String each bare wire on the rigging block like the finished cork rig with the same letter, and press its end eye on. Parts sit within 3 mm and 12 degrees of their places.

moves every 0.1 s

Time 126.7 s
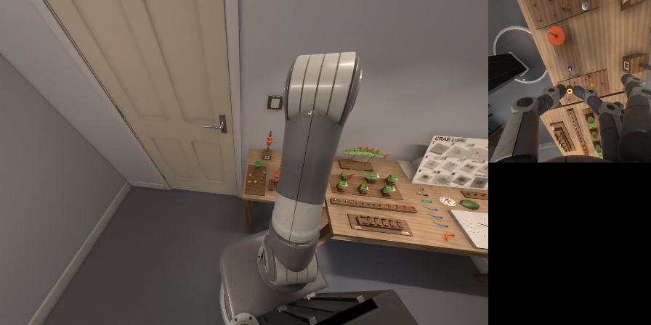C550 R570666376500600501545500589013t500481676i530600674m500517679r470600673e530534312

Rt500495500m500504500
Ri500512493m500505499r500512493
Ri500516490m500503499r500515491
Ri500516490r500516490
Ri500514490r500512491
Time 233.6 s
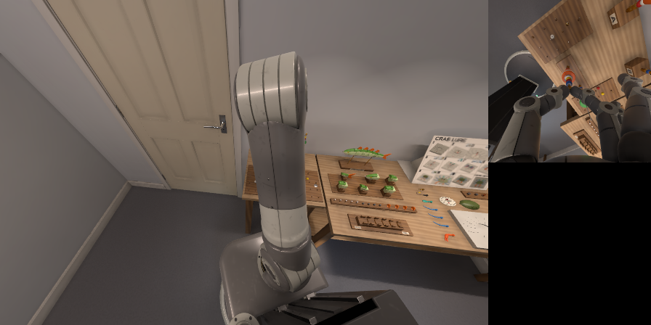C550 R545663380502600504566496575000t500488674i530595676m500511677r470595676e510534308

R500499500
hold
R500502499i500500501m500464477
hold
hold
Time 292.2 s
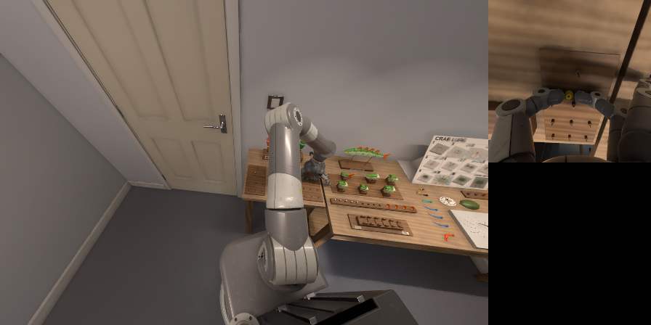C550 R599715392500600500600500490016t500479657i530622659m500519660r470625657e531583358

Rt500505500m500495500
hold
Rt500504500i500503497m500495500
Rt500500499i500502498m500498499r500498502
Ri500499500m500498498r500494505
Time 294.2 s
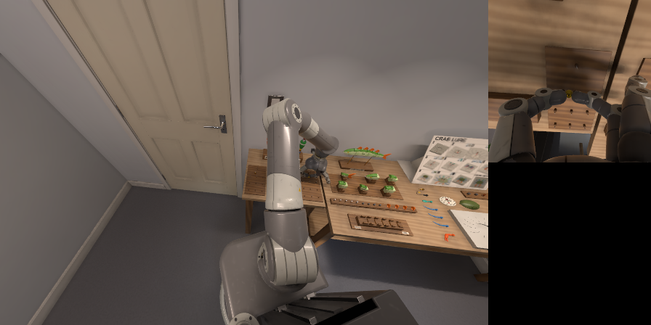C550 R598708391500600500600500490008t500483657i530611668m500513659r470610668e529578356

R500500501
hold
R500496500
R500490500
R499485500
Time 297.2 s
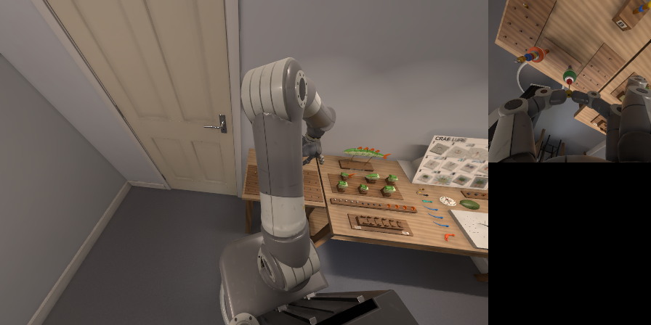C550 R570663377500600499590501543007t500483657i530611668m500513660r470610668e513539320

hold
R500501500
hold
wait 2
R500501500
R500502500
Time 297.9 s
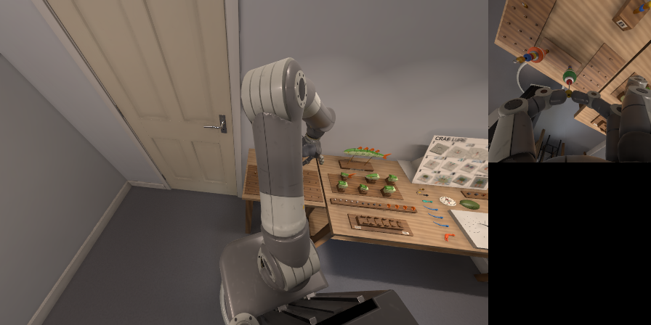C550 R570663377500600499591501543007t500483657i530611668m500513660r470610668e513540320

R500503500
R501503500
R501503500
R500504500
R500505500
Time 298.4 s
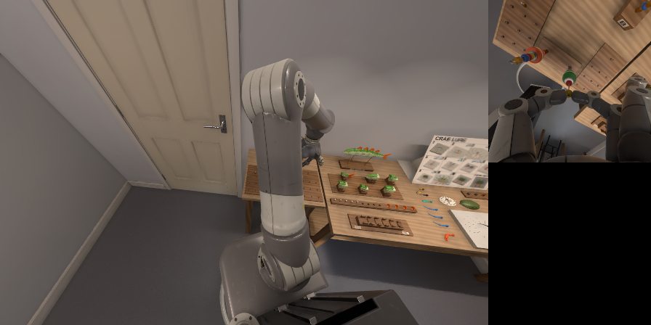C550 R571665377500600499591501542007t500483657i530611668m500513660r470610668e513540321

R500505500
R500504500
R500504500
R500504500
R501504500
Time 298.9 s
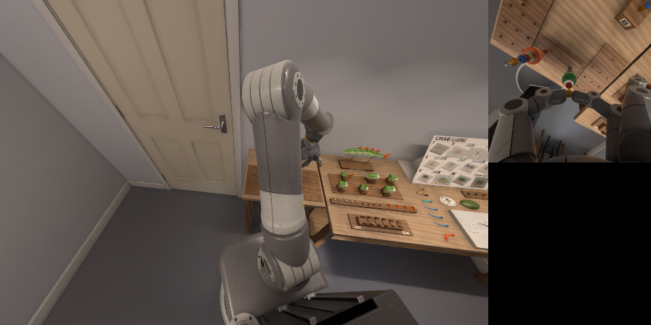C550 R571668377500600499590501543007t500483657i530611668m500513660r470610668e513541323

hold
R500501500
hold
hold
Rt500502500i500505496
Rt500496506i500509493m500504505r500502498
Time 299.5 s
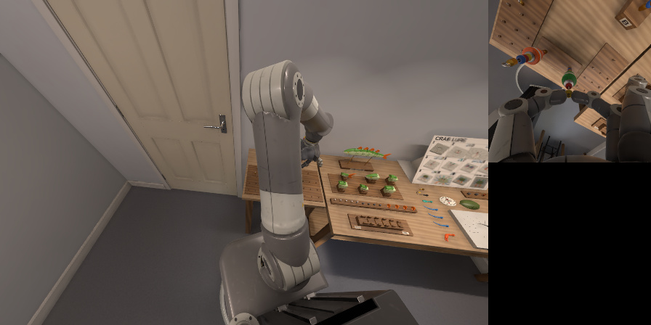C550 R571668377500600499591501543007t500483657i530611668m500513660r470610668e513542323

Rt500471520i500508494m500531519r500507495
Rt500441522i500506495m500554521r500512491
Rt500436513i500510491m500564512r500511492
Rt500451501i500509492m500545501r500508493
Rt500474496i500511491
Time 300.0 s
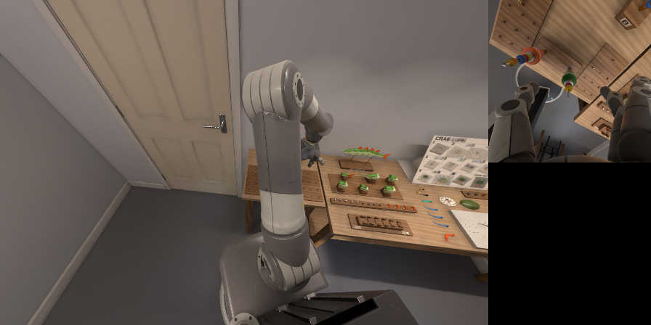C550 R571668377500600499591501543132t500422680i530618663m500577681r470622659e513542323

Rm500513497
Rt500494498i500504496m500508498
R500498500t500500498m500498499
R500491501t500508499m500489500
R500482501t500509499m500489500
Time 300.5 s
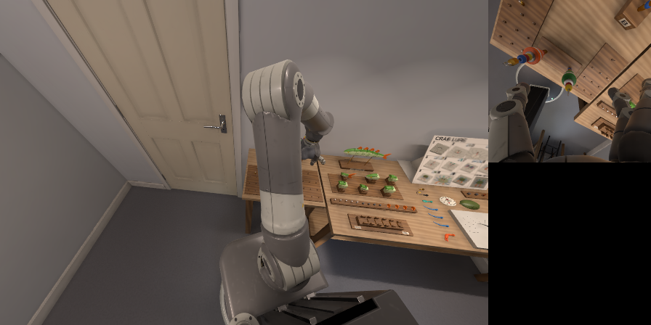C550 R571667377500600499591501542146t500414677i530625657m500583679r470624657e513541322

R499471500501500500500t500511499m500490499
R497464501t500508499m500490499
R486469506500498500500t500507500m500489500e493491483
R474480513499496500500t500506500m500488500
R466490517499496500500t500507500m500488500
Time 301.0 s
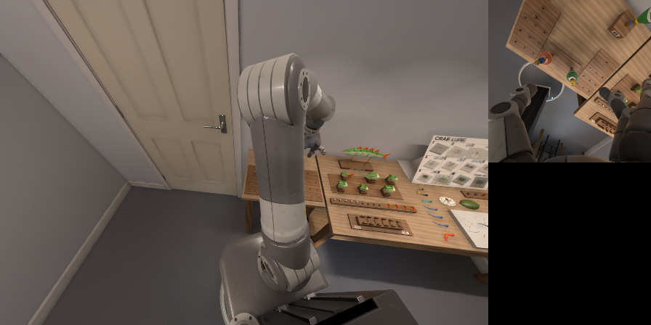C550 R565652380500600501589500545116t500426676i530625657m500566678r470624657e511536313

R464497517499496500500t500507500m500488500
R463500518500496500500t500508499m500488500
R461501519500497500500t500508499m500488500
R461501518500497500500t500509500m500488500
R464503516500496500500t500509500m500488500
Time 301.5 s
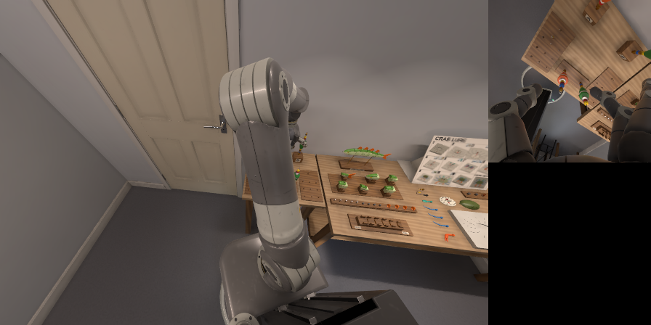C550 R544651390501600500586500551088t500437676i530625657m500548678r470624657e503538312

R473516512500496501500t500510500m500488500
R481529509501497501500t500510500m500488500
R487536506501497500500t500510500m500488500
R488537504501497500500t500511500m500488500
R486538505501497500500t500512500m500488500e489517519
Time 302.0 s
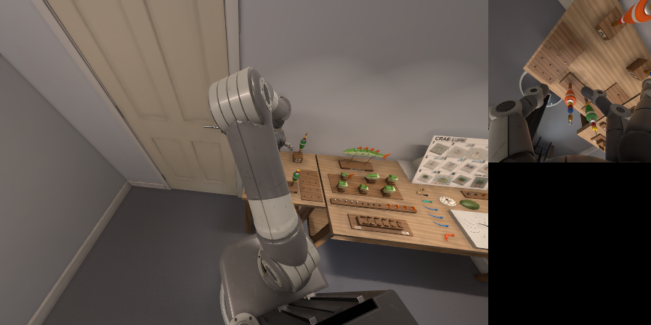C550 R533666395500600500583500556057t500450676i530625657m500530678r470624657e497544320

R485538507500497500500t500512500m500488500
R481536509501497500500t500512500m500495500
R477533510501498500500t500512500m500495500
R476530511501498500500t500512500m500497500
R477531512501498501500t500513500
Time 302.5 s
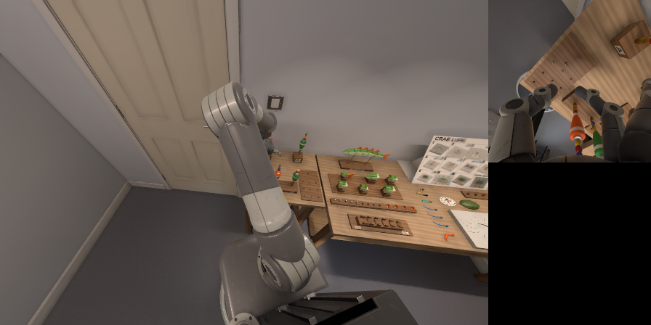C550 R522685400501600500580499561029t500467676i530625657m500519678r470624657e490555330

R484534509501498501500t500513500
R492535504t500503499i500499501m500493498r500500501
R496530500t500511496i500495505m500480492r500498503
R499523499t500504499i500500501m500496499r500499501
R501514499t500512496i500496504m500489495r500496503e497509505
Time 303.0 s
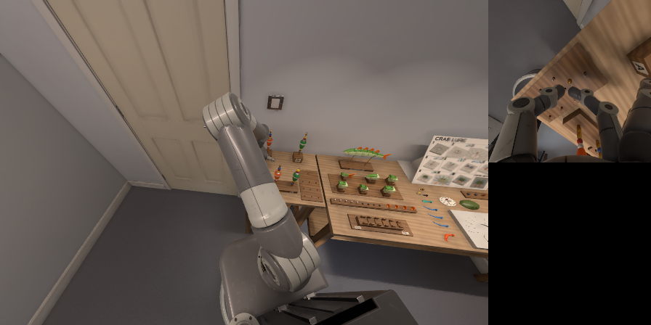C550 R517702402500600500578500562002t500480674i530623659m500506674r470623658e488565337

R501508500t500500502i500502498m500512504r500501499
R500504500t500498502
R501503500
Ri500504496
Rm500502501
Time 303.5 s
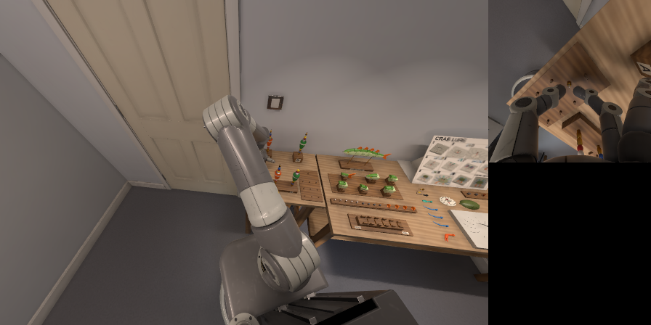C550 R517705402500600501579500562013t500481676i530622660m500517677r470624657e487567338

hold
Ri500504496
R500501500
R500506500
R500510499
R500511499
R500509500
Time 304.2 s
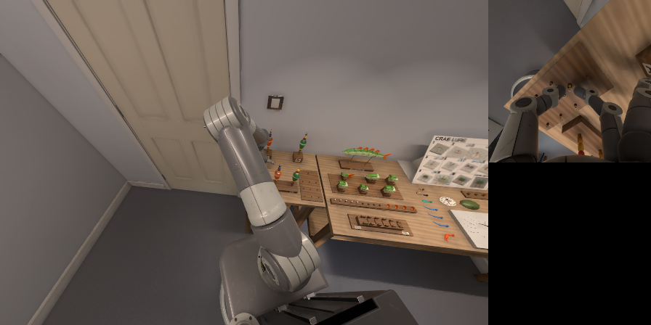C550 R517708402500600500578500562014t500480676i530622660m500518678r470625657e487569340

R500507500
R500505500
hold
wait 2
R500500501
hold
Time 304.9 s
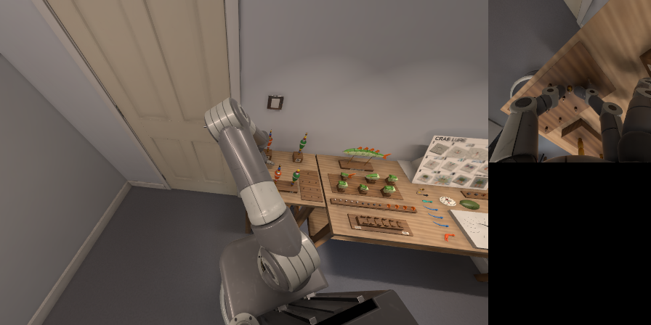C550 R517710402500600501578500562014t500480676i530622660m500518678r470624657e488570341

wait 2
Rt500505500i500503497m500495500
hold
Rt500505500m500495500
Rt500505500m500494500
Rt500501499m500498499
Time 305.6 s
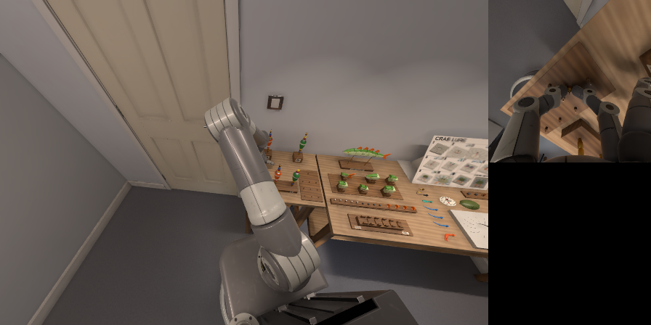C550 R517710402500600501578500562006t500484676i530621660m500514679r470624657e488570341

Rt500504498i500502499m500493497r500496503
Rt500504498i500497502m500492496r500493506
Rt500505498i500494505r500493506
Ri500492506r500492506
Ri500492506r500492506
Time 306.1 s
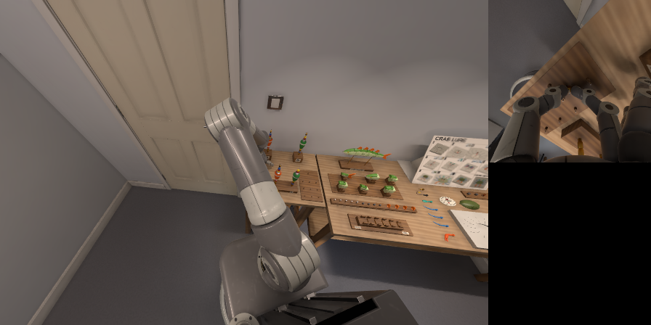C550 R517710402500600501578500562004t500485676i530617664m500512678r470617663e488570341

Rr500492506
Ri500493504r500492505
Ri500494504r500492505
R500499500i500494504
R500497500i500494503r500494503
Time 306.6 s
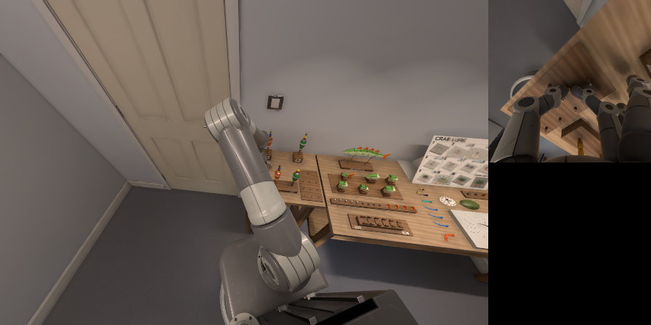C550 R517710402500600501578500562004t500485676i530607671m500512678r470605671e488570341

R500494500i500497502
R500490500
R500487500i500497501r500498501
R500485500i500499500
R500488500
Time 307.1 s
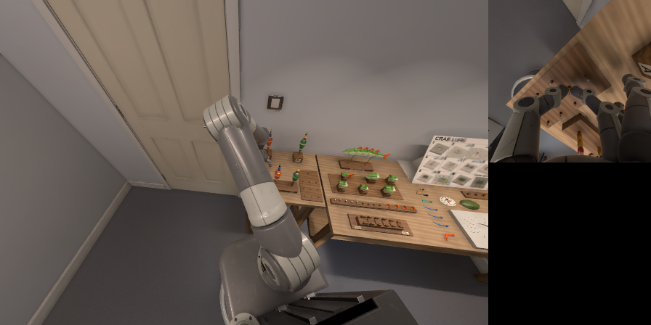C550 R517705402500600501579500562004t500485676i530601673m500512678r470600674e488566338

R501494500i500499500
R500499500
hold
hold
R500493500
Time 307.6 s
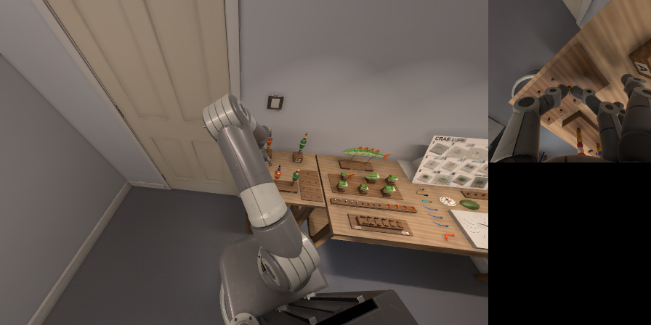C550 R517703402500600501578500562004t500485676i530600674m500512678r470600674e488566338

R500487500
R501484500500498500500
R502483499500496500500
R504477498500495500500
R507471497500493499500
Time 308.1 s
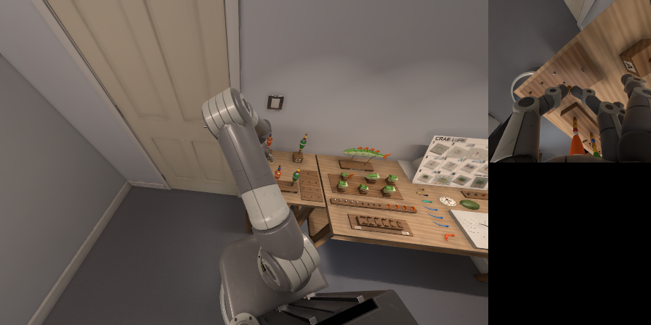C550 R518692402500600501574499567004t500485676i530600673m500512678r470600674e489559333

R510468495499492500500
R513469494499493500500
R515470493500493500500
R513470492500493500500
R513470492499493500500
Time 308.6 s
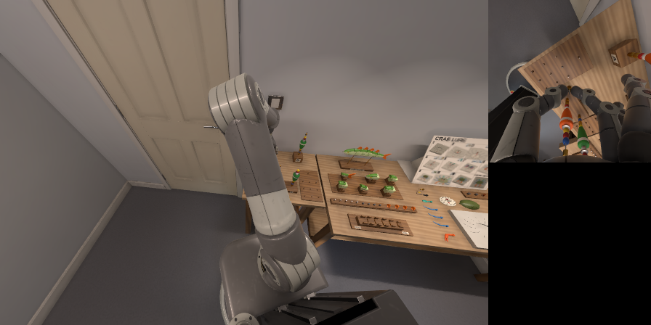C550 R524677399500600502565499576004t500485676i530600673m500512678r470600674e496548325

R514470492499493499500
R514470494499493499500e509485484
R513470494499493500500
R515472493500491500500
R519475492500490500500
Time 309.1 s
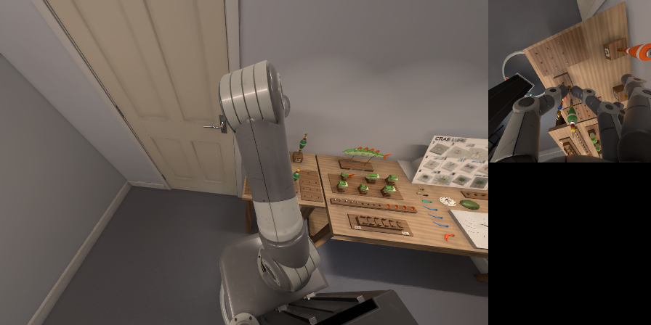C550 R533659394500600502551498586004t500485676i530600673m500512678r470600674e503539315

R522479489499488500500
R525483488499486500500
R527489487500487500500
R529494487500490499500
R530498487500492499500
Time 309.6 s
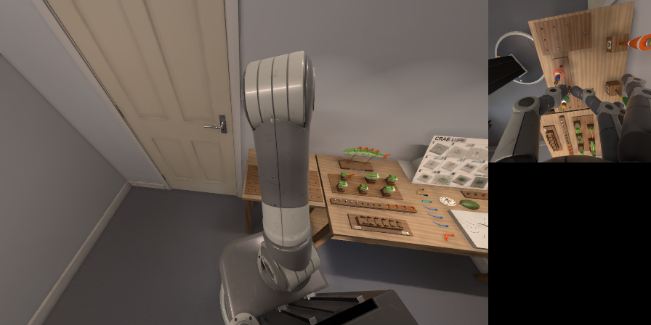C550 R548652387500600502531498595004t500485675i530600673m500512678r470600674e512534309

R530500486499492500500
R531499485499492500500
R531500485500493499500
R530504486500493499500
R529508487500494500500
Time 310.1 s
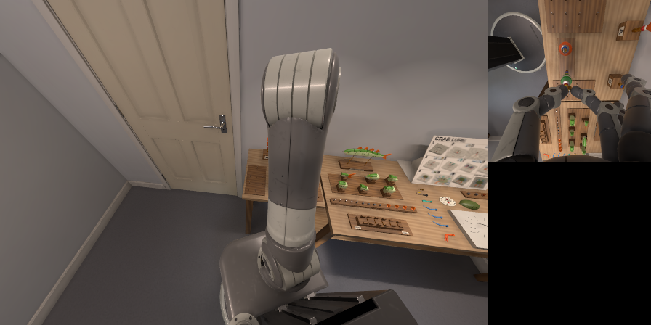C550 R565653379500600502517498599004t500485675i530600673m500512678r470600674e520532308

R523509490500496500500e505502506
R515509493500498499500
R507508496500499499500
R502508498
R500506500
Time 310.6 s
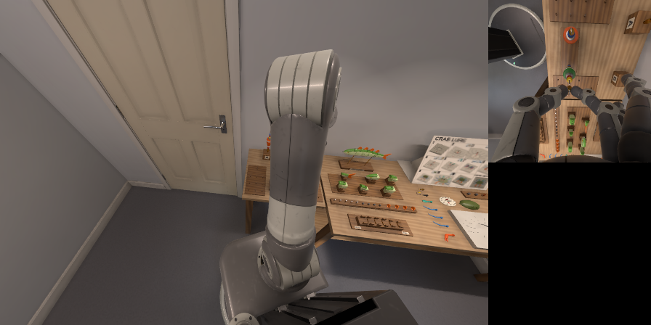C550 R570658376500600502514498599004t500485675i530600673m500512678r470600674e522533310

R499504500
R499502500
R500501500
R501501500
hold
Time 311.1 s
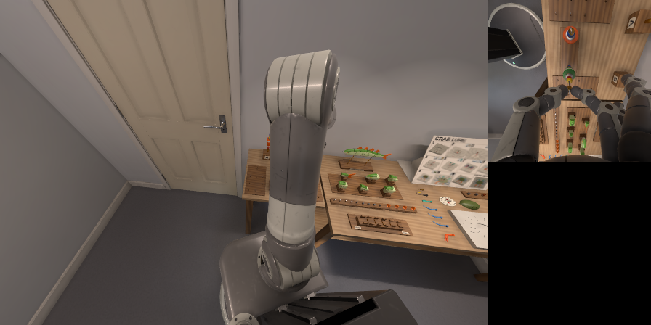C550 R570659376500600502514498599004t500485675i530600673m500512678r470600674e522534311

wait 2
R500501500
R499502501
hold
R500501500
hold
